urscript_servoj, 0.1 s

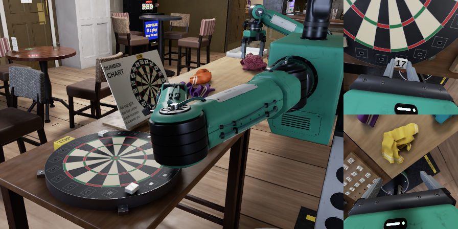R joints 104 91 -78 121 -76 112 -118, 394 -480 259, -1 0 -100, -48 -88 0, 110. L joints 82 78 -92 139 81 -84 61, 380 324 54, 0 0 -100, 0 -100 0, 33. Torso joints 576. Base. Camera -65 1085 545, 47 -80 -37, -86 -52 2
servoj([1.8115, 1.5823, -1.3559, 2.1117, -1.3281, 1.9529, -2.0652]) # right
rq_move(0) # right
servoj([1.4349, 1.3614, -1.6142, 2.4218, 1.4064, -1.4699, 1.0679]) # left
rq_move(179) # left
set_torso([0.576])
set_base([0.000, 0.000, 0.0000])

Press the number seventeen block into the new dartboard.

servoj([1.4224, 1.3558, -1.6212, 2.4185, 1.3897, -1.4603, 1.0797]) # left
rq_move(255) # left
set_base([0.000, 0.000, -0.0001])
